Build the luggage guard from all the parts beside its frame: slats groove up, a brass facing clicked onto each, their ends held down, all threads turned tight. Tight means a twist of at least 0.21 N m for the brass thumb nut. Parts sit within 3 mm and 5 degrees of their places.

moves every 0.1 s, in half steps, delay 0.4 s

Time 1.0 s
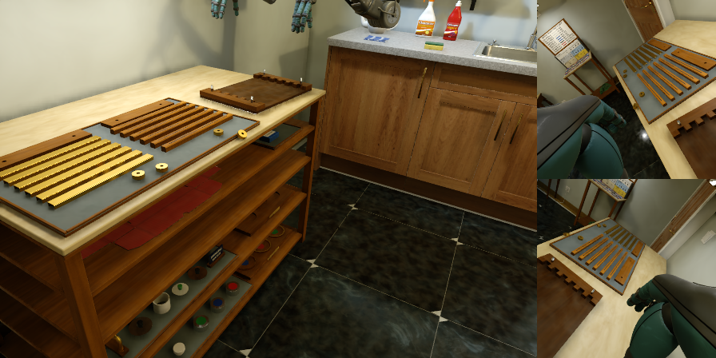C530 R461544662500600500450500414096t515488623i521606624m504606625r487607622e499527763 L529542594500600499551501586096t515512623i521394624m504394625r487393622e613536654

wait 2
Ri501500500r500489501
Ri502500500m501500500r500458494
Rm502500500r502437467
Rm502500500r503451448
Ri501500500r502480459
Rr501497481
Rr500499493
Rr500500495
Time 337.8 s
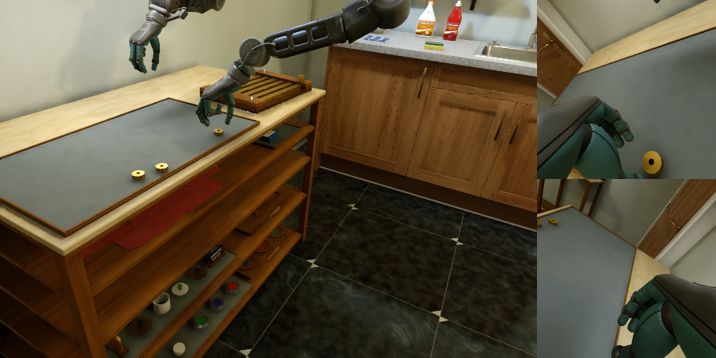C530 R406574561500600500438500421026t515527624i524567625m506567625r490540566e443528668 L464598511500600500599500516043t515482624i524424626m506424625r490460566e571514503

L499518520
L498526525
L499528518e489512510
L500530510e489508506
L501522504e491506505
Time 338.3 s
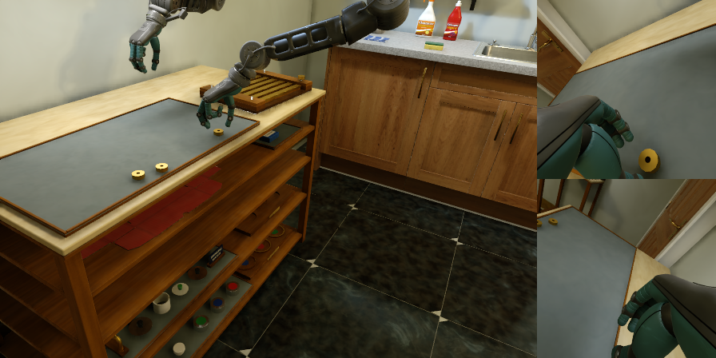C530 R406574561500600500438500421026t515527624i524567625m506567625r490540566e443528668 L464600512500600500599500516043t515482624i524424626m506424625r490460566e571514504

L500514500e497504505
Le498502502
hold
hold
Lt500495500i500506500m500505500
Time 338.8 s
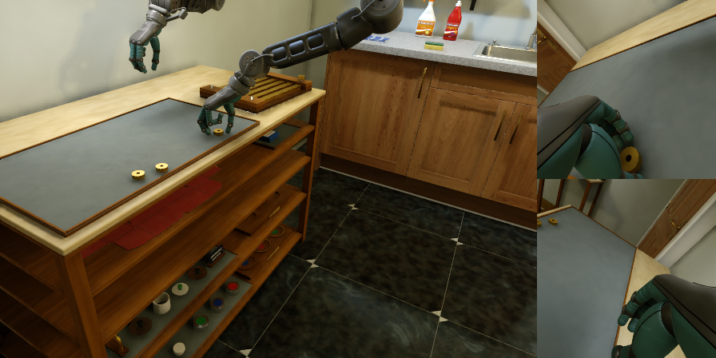C530 R405574561500600500438500421026t515527624i524567625m506567625r490540566e443528668 L464606515500600500599500516043t515482624i524424626m506424625r490460566e569517507

hold
Lt500495500i500506500m500505500
Lt500496500i500506500m500505500
Lt500496500i500506500m500505500
Lt500495500i500506500m500505500
Lt500495500i500507500m500505500
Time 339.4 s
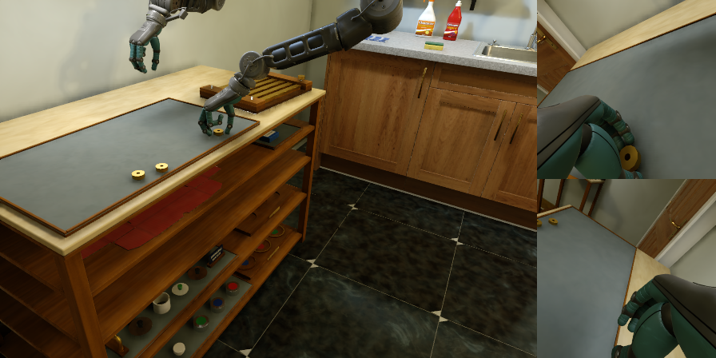C530 R406574561500600500438500421026t515527624i524567625m506567625r490540566e443528668 L464606515500600500599500516035t515478625i524429626m506428625r490460566e569518507

Lt500500499i500501500m500505500
Lt500495499i499504499m500502499
Lt501487497i499506498m500503498r500499498
Lt502480495i499509497m499506497r500500497
Lt502480495i499510497m499507497r500500497
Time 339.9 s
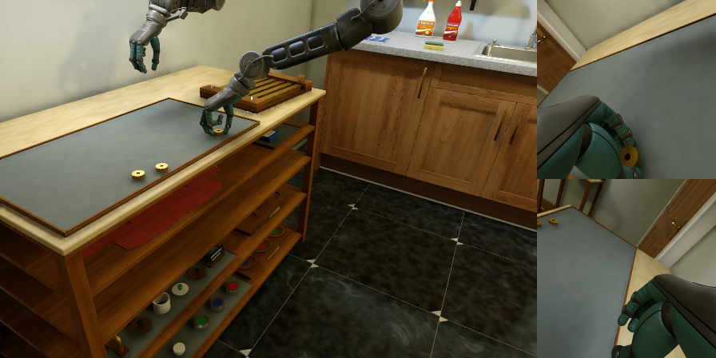C530 R406574561500600500438500421026t515527624i524567625m506567625r490540566e443528668 L464606515500600500599500516024t515475625i524436626m506435626r490460566e569518507

L500490500i498511497m500508497r500500497
L500476500m500508497r500500497
L500448500i498511496r500500497
L500418502500502500500r500499497
L504410524500504500500
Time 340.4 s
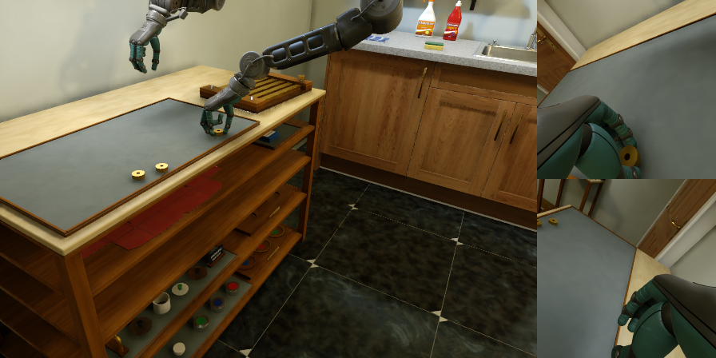C530 R406574561500600500438500421026t515527624i524567625m506567625r490540566e443528668 L464606515500600500599500516022t515473624i524437626m506436625r490460563e569518507

L511426559500508500500
L518456592500512500500r500499498
L523482610502514500500
L526496613502514498500
L526500615500514498500e505524532
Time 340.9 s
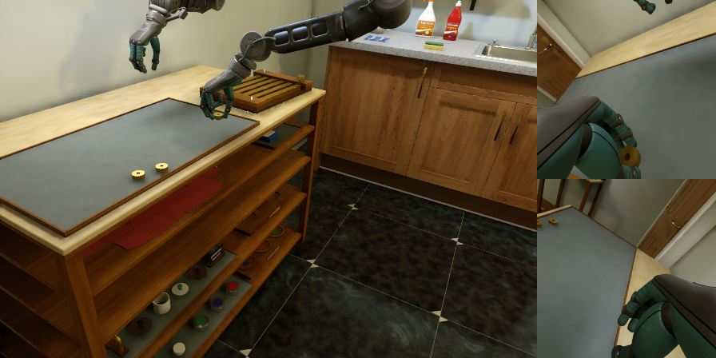C530 R406574561500600500438500421026t515527624i524567625m506567625r490540566e443528668 L465592516500600500599500514021t515473625i525437626m506436625r490459558e573513503

L524498616500516500500e501524534
L526498615500516500500e502526538
L526498615502514500500e501528542
L526500615502514500500e497528545
L524498616500516500500e495528547
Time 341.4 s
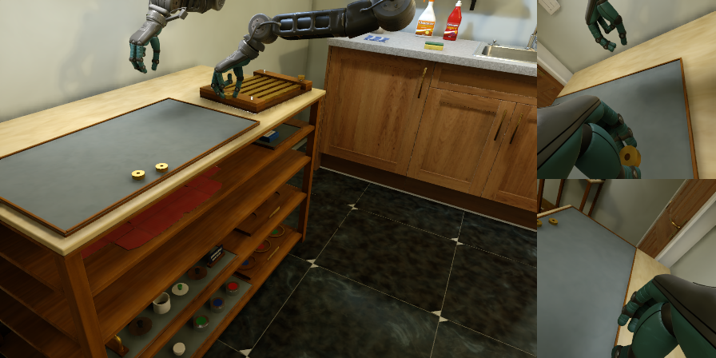C530 R406574561500600500438500421026t515527624i524567625m506567625r490540566e443528668 L470586543500600500600500503021t515473625i525437626m506436625r490458556e576517510

L524498616500516500500e494526552
L526500615500514500500t503481494r500499499e494526554
L526500613500514500500
L526498613500514500500
L526498613502516500500
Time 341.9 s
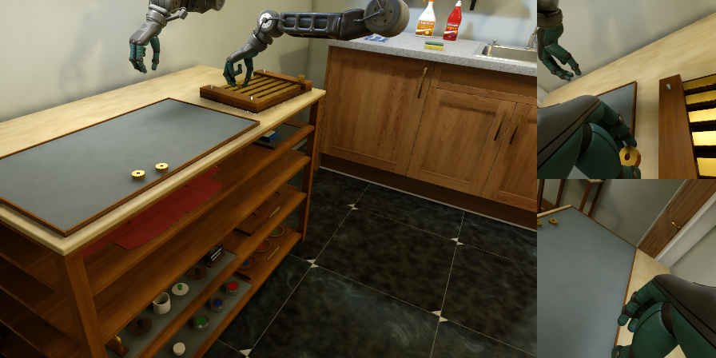C530 R406574561500600500438500421026t515527624i524567625m506567625r490540566e443528668 L477586573500600500599500489021t515473625i525437626m506436625r490458556e576524521

L526498615502516500500
L526498613500514500500e483518561
L524498616500514500500e480516564
L524498614500516500500e480514566
L526498613500516500500e482510570
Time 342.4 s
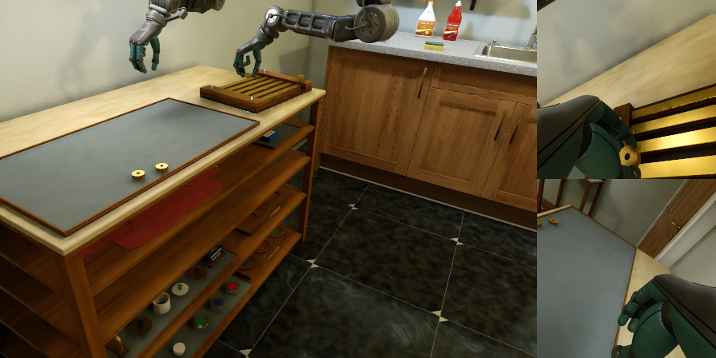C530 R406574561500600500438500421026t515527624i524567625m506567625r490540566e443528668 L483586603501600500597499476021t515473624i525437626m506436625r490457555e574530536

L526498613500514500500e481506570
L526498615502514500500
L526498615502514500500
L526498613502516500500
L524498614500516500500e475492575
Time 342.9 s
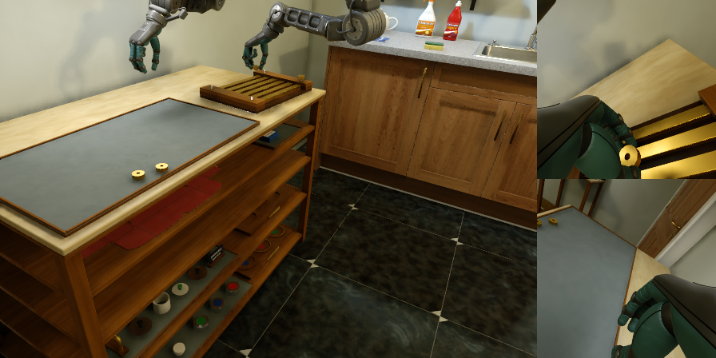C530 R406574561500600500438500421026t515527624i524567625m506567625r490540566e443528668 L490586632501600499593499463021t515473624i525437626m506436625r490457555e570534553

L521504596500512500500e475492563
L514516565502508500500
L509520531
L504512512
L501502504500500500500
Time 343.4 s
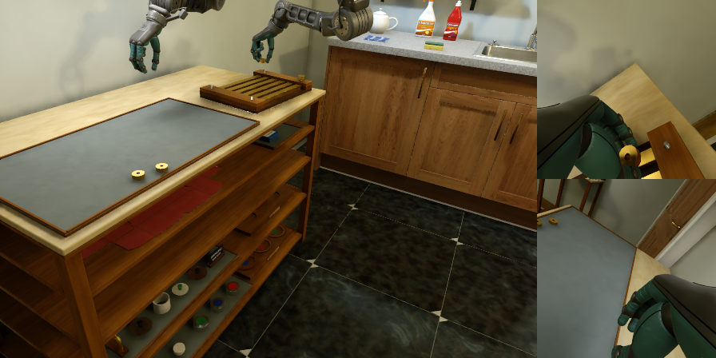C530 R406574561500600500438500421026t515527624i524567625m506567625r490540566e443528668 L496586662501600500587499451021t515473624i525437626m506436625r490457555e564533573

Lt504481495i497512496
hold
L498508498
L496520501
L496530501498500500500
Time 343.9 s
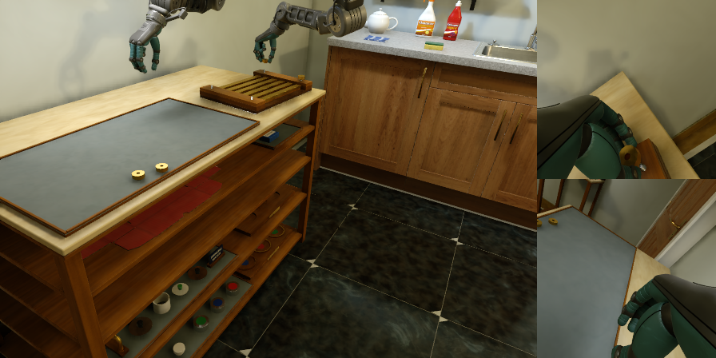C530 R406574561500600500438500421026t515527624i524567625m506567625r490540566e443528668 L498589672501600500586499448021t515473624i525437626m506436625r490457555e562532579

L498532500t501481495m500506498
L498528500
L498520500
L500514500
L500510500
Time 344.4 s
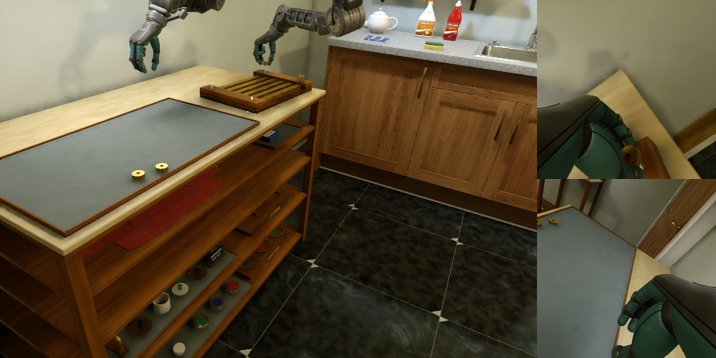C530 R406574561500600500438500421026t515527624i524567625m506567625r490540566e443528668 L498593672501600499586499448021t517473625i523437626m506437625r490457555e561532579

hold
hold
L500504498t501486496i499509498m500505498
Lt500495499i500503499m500502499
Lt500501500i500499500m500499500
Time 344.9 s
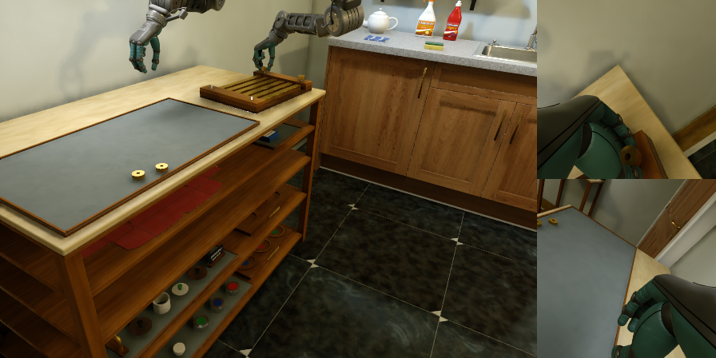C530 R406574561500600500438500421026t515527624i524567625m506567625r490540566e443528668 L498598672501600499586499448021t516473625i523437626m506436625r490457555e560532580

Lt500503500i499497500m500497500
Lt500505500i499495500m500495500
Lt500509499i500488499m500488500r500502504
Lt499506499i500490499m500491500r500503506
Lt499503500i501495500r500502508
L500496500t499500500
L500480498r500500504
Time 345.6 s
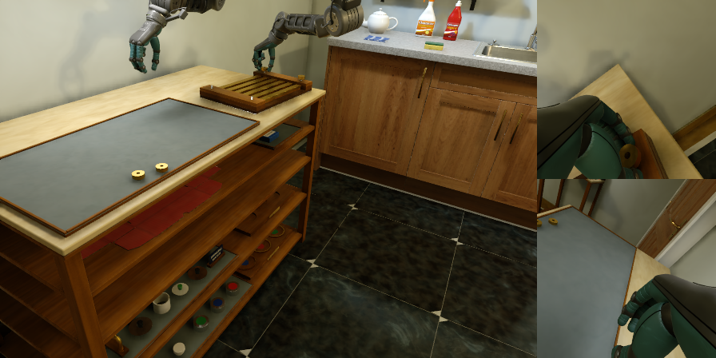C530 R406574561500600500438500421026t515527624i524567625m506567625r490540566e443528668 L498598671501600499586498448031t516478625i523432626m506432625r490457555e560532580

L498462488t500499500
L489456457500494500500e513506466
L478462422500486500500r500500501e518510447
L472478399500482500500e522510436
L471494391500482500500e522508434
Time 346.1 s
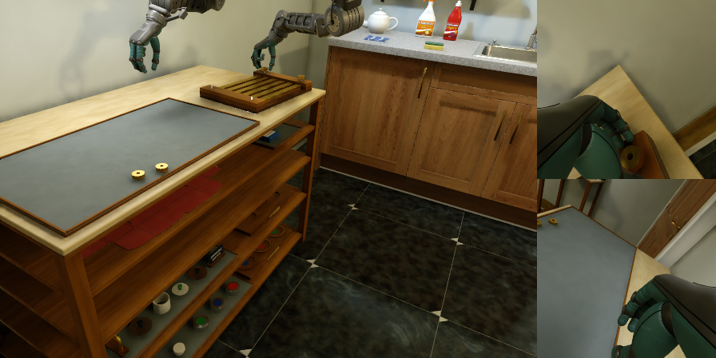C530 R406574561500600500438500421026t515527624i524567625m506567625r490540566e443528668 L498596671501600499586499448043t515482624i524425626m506424625r490460565e560532580

L469502390498482500500e520506434
L469504390498480500500e518502436
L469504390500480500500e519498438
L471504389500480500500e517496439
L469504390498480500500e515494441
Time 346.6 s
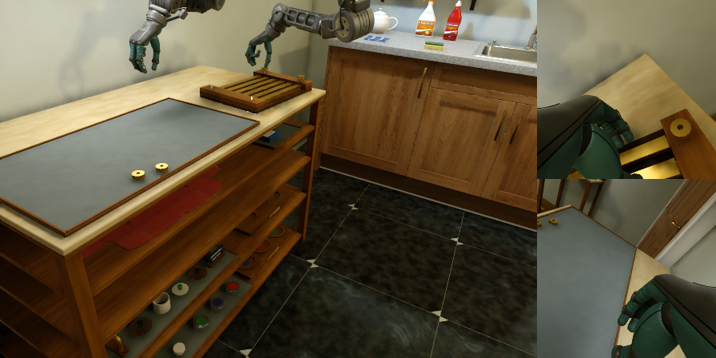C530 R406574561500600500438500421026t515527624i524567625m506567625r490540566e443528668 L492589649501600500591499459042t515482624i524425626m506424625r490460566e565534566

L469502390498480500500e513492443
L469502390500482500500e512490446
L471504389500482500500e512490446
L469504390500480500500e510490450
L469504390498480500500e507488452
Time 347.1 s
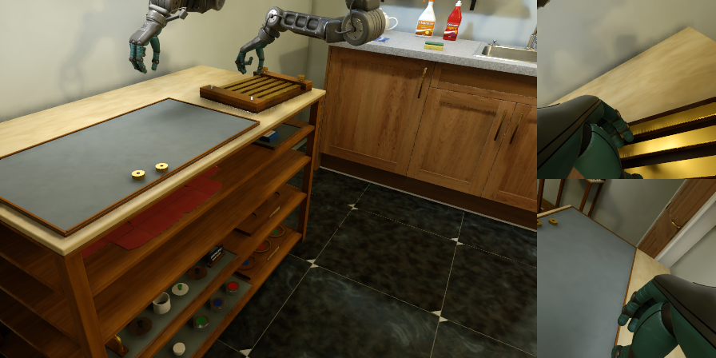C530 R406574561500600500438500421026t515527624i524567625m506567625r490540566e443528668 L484590620501600499597499476042t515482624i524425626m506424625r490460566e570534550

L469502390498480500500e505486453
L471504389500482500500
L469504390500482500500
L468502388500480500500
L469502390500480500500
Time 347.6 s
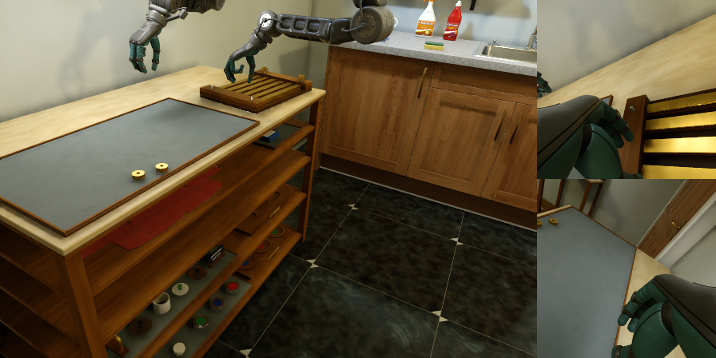C530 R406574561500600500438500421026t515527624i524567625m506567625r490540566e443528668 L476590592501600499600499493042t515482624i524425626m506424625r490460566e572531537

L471502389498480500500e494484459
L471504389498480500500
L468504388500480500500
L469504390500482500500
L469502390500482500500
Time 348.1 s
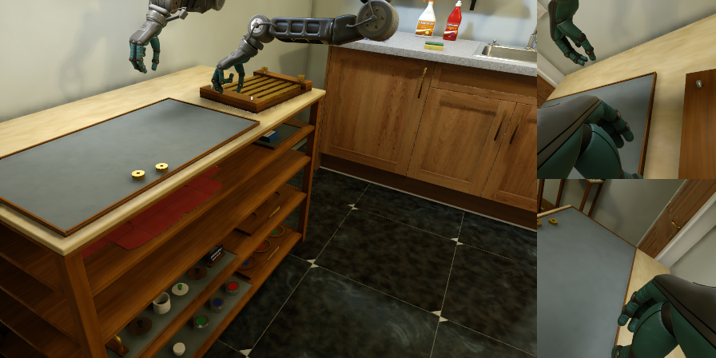C530 R406574561500600500438500421026t515527624i524567625m506567625r490540566e443528668 L468590563501600500599499510042t515482624i524425626m506424625r490460566e573527526

L471502389500480500500
L470502387498480500500e479488469
L469502390498482500500
L468502388500482500500
L469502390500480500500
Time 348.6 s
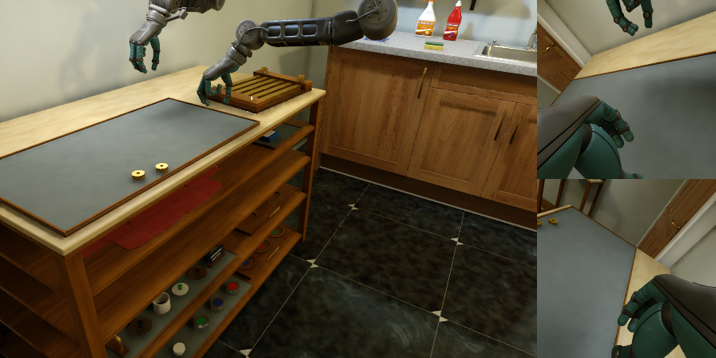C530 R406574561500600500438500421026t515527624i524567625m506567625r490540566e443528668 L460591534501600500596499527042t515482624i524425626m506424625r490460566e570524517

L469502390500480500500
L469502390498480500500
L470502387498482500500e460488476
L471502389498482500500e456486477
L468502388500480502500e450486479
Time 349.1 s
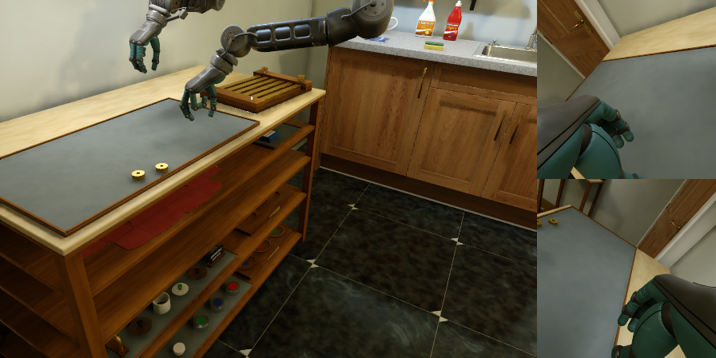C530 R406574561500600500438500421026t515527624i524567625m506567625r490540566e443528668 L452591505501600500590499544042t515482624i524425626m506424625r490460566e563521510

L469502390500480502500
L471502391498480500500
L471506393498482500500
L472514401498484500500
L482528434500488500500
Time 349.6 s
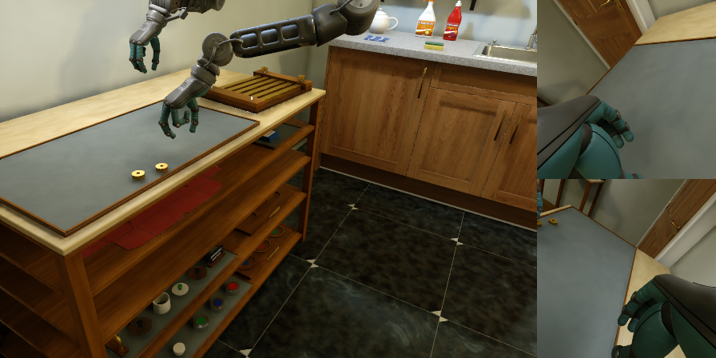C530 R406574561500600500438500421026t515527624i524567625m506567625r490540566e443528668 L444592476500600501581500558042t515482624i524425626m506424625r490460566e552518504

L491536469
L499528494
L502512500498500500500
hold
hold
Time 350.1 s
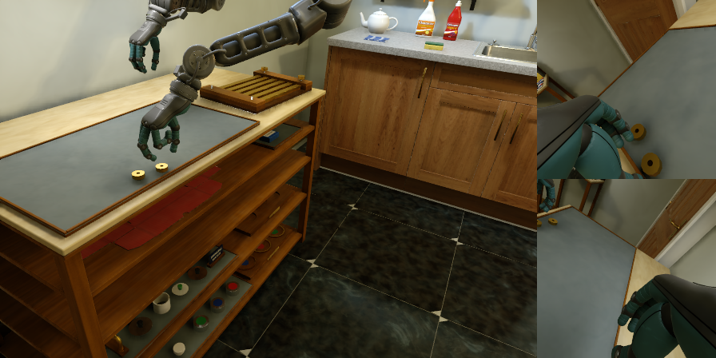C530 R405574561500600500438500421026t515527624i524567625m506567625r490540566e443528668 L438596453500600501573499569042t515482624i524425626m506424625r490460566e535515502

L495508507
L490516514
L489524518
L492528515498500500500
L497526509
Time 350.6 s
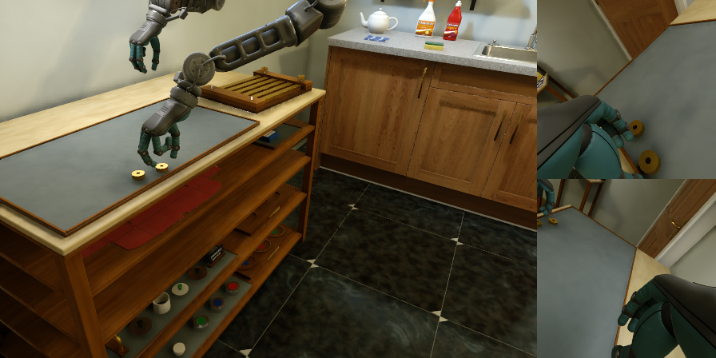C530 R406574561500600500438500421026t515527624i524567625m506567625r490540566e443528668 L438598453500600500572500569042t515482624i524425626m506424625r490460566e533515503

L499522504
hold
L500504498
hold
hold
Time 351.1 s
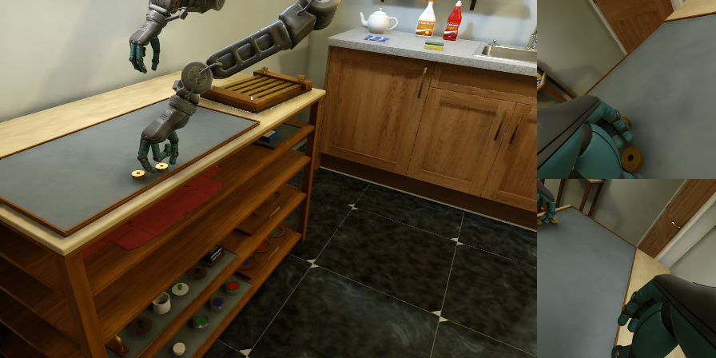C530 R406574561500600500438500421026t515527624i524567625m506567625r490540566e443528668 L436605456500600500572500569042t515482624i524425626m506424625r490460566e529516507

Lt500495500i500506500m500504500
hold
Li500506500m500504500
Lt500496500i500506500m500504500
Lt500496500i500506500m500504500
Lt500496500i500506500m500504500
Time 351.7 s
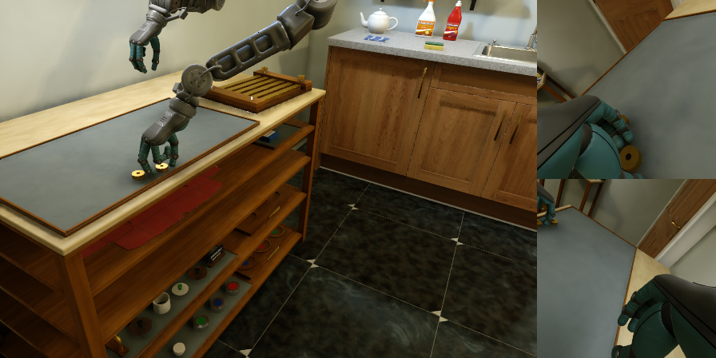C530 R406574561500600500438500421026t515527624i524567625m506567625r490540566e443528668 L436606456500600499572501569040t515481624i524426626m506425625r490460566e527516507

Lt500496500m500504500
Lt500501500i499501499m500504500
Lm500504500
Lm500505500
Lt500495499i500502500m500500499
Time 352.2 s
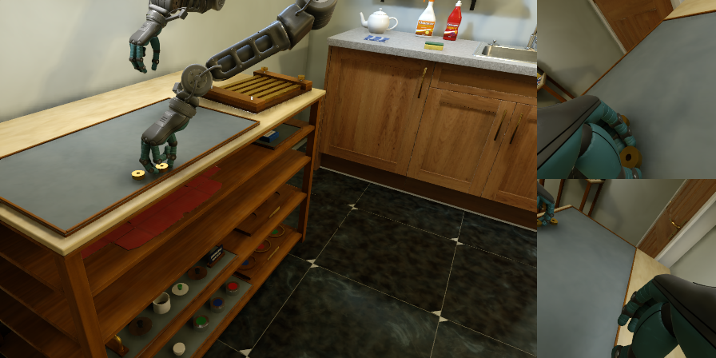C530 R406574561500600500438500421026t515527624i524567625m506567625r490540566e443528668 L436606456500600499572501569026t515475624i524435626m506432625r490460566e527516507

Lt501489498i500504499m500501499r500500498
L500498500r500500497
L500484500t501490498i499505499m500504499r500500497
L500464500t501489497i499507498m500505498r500500497
L500434502t501489497r500500497e540492473
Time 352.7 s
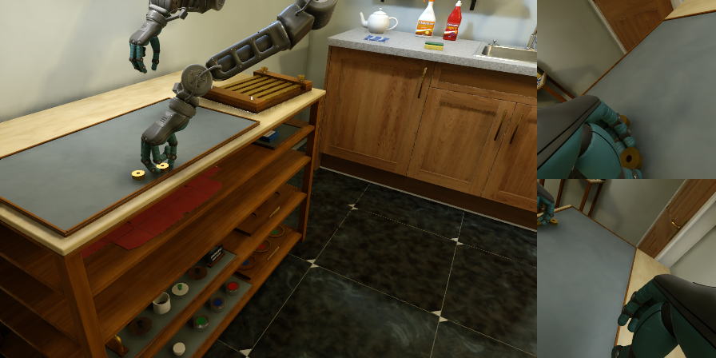C530 R406574561500600500438500421026t515527624i524567625m506567625r490540566e443528668 L436606456500600499572501569025t515476625i524436625m506437625r490460566e527516507

L500412512500502500500t501488497i499508498m500505498r500500497
L503422546500506500500t502486497i498508498m500506498r500500497
L507450584502512500500t502484496i498509497r500499497
L509480612502516500500i498510497m499507498
L510492616502516500500r500499498
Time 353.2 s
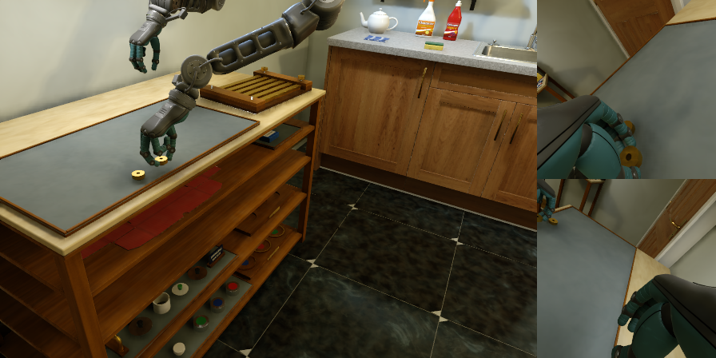C530 R406574561500600500438500421026t515527624i524567625m506567625r490540566e443528668 L436599456500600499572501569022t515473624i524436625m506436625r490460561e532516505

L510500616502516500500r500499498e531516517
L510500616500516500500e527516518
L508500616500516500500e521518521
L508500618502516500500e518520526
L510500616502516500500e514518526
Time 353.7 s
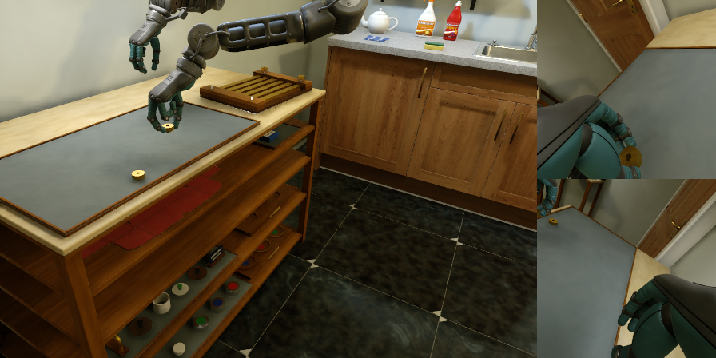C530 R406574561500600500438500421026t515527624i524567625m506567625r490540566e443528668 L438587477499600499579501561021t515473624i523436625m506437625r490459557e546519505

L510498616500516500500e511518529
L510500616500516500500e507518531
L508500616500516500500e503518532
L508500616502516500500
L510498616502516498500
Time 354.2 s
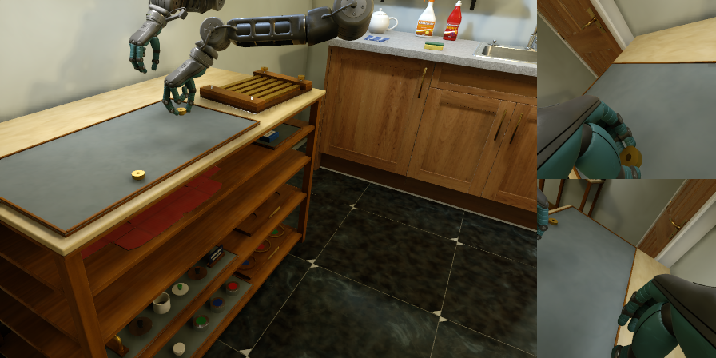C530 R406574561500600500438500421026t515527624i524567625m506567625r490540566e443528668 L440587507500600500587501550021t515473624i523436625m505437625r490458556e552523511

L510498618502516500500
L510498616500516500500
L510500616500516500500e490516538
L510500616500516500500e486514539
L510498614500516500500t502486497i499509498m501505498r500499500e484514543
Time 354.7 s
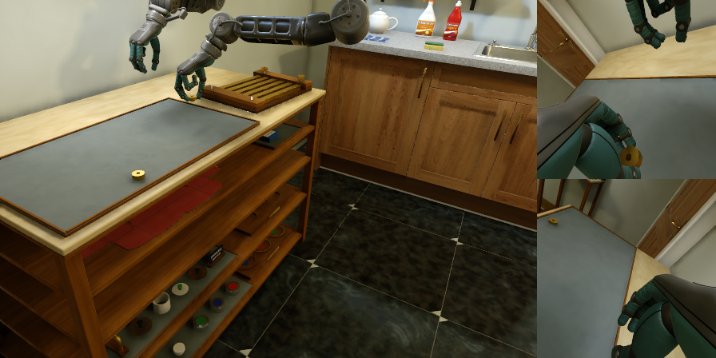C530 R406574561500600500438500421026t515527624i524567625m506567625r490540566e443528668 L443587537500600500593500537021t515473624i523436625m505437625r490458556e553528519

L510498616502516500500t502489498i499507498m501503499e483516547
L510500616502516500500m500503498e481514549
L510500616500516500500t501488497e480512552
L510498616500516500500e478510554
L509500610500514500500e478508554
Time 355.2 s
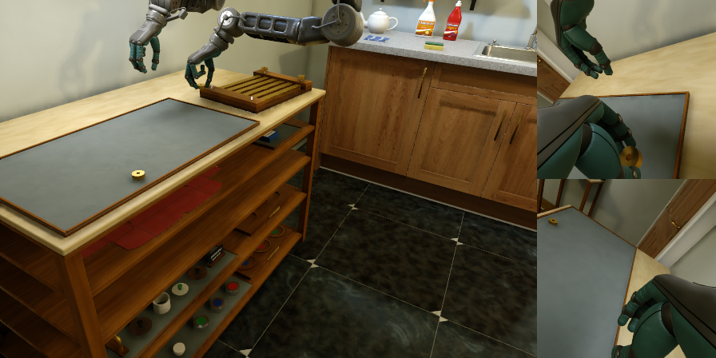C530 R406574561500600500438500421026t515527624i524567625m506567625r490540566e443527668 L445587567500600500597500523021t515473624i524436626m506437625r490458556e550532530

L507510582500510500500e484506541
L504518552502508500500
L503516522t502488497i499508498m500504499
Lt502489497
hold
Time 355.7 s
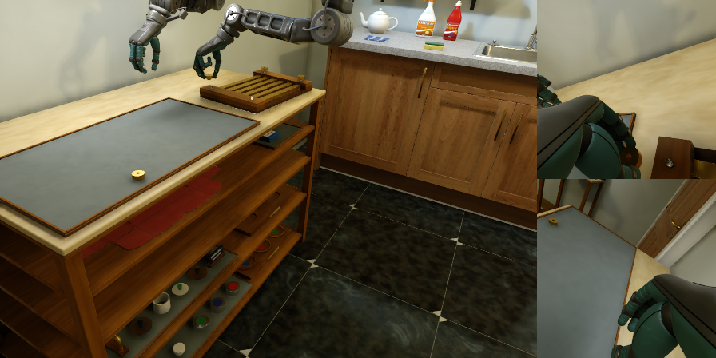C530 R406574561500600500438500421026t515527624i524567625m506567625r490540566e443528668 L447587597500600500600500510022t514473624i524436625m506437624r490457556e545535544

hold
L499512496503500495500
L499522492507500491500
L499526494505500491500
L500522498
